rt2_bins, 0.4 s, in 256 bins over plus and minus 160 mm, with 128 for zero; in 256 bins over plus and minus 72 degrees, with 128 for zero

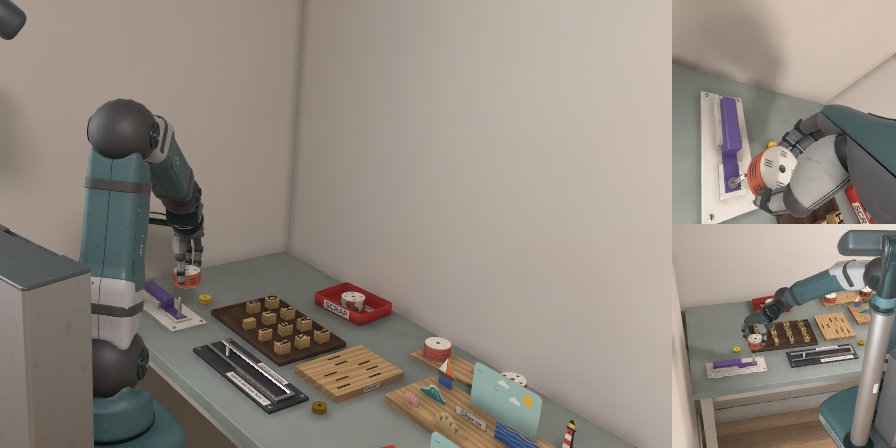R 465 281 916, 0 0 -100, 84 54 0, 48, tips 15 14 124, 21 78 126, 4 77 125. Camera -602 -905 1589, 76 57 -33, 62 -78 8

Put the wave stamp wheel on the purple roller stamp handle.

0 123 138 109 128 128 131 165 128 128 128 128 128 128 128 128 128
